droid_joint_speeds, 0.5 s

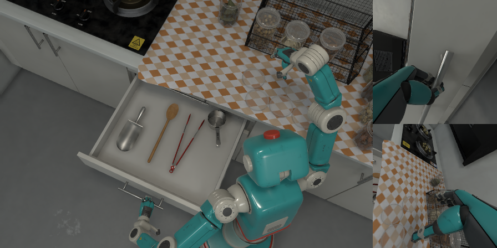R joints 161 18 -92 42 -80 109 -155, 366 -127 551, 0 0 -100, 100 0 0, 63, tips 10 -8 81, 14 69 82, 3 70 83, -8 70 80, -19 69 68. L joints -42 60 12 73 0 54 26, 220 366 28, 56 -8 -83, -61 63 -47, 0, tips 11 -28 80, 14 -34 83, 3 -35 83, -8 -40 81, -18 -34 72. Torso joints 141. Camera -41 340 1417, 35 -15 -92, -35 -94 2

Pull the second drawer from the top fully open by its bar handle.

[0.00, 0.00, 0.00, 0.00, 0.00, 0.00, 0.00, 0.00, 0.000, 0.000, 0.000, 0.000, 0.000, 0.000, 0.000, 0.000, 0.000, 0.000, 0.000, 0.000, 0.000, 0.000, 0.000, 0.00, 0.00, 0.00, 0.00, 0.00, 0.00, 0.00, 1.00, -0.010, 0.061, 0.042, 0.003, -0.046, 0.024, -0.001, -0.023, 0.012, -0.001, -0.013, 0.003, -0.001, -0.003, 0.001, 0.000]
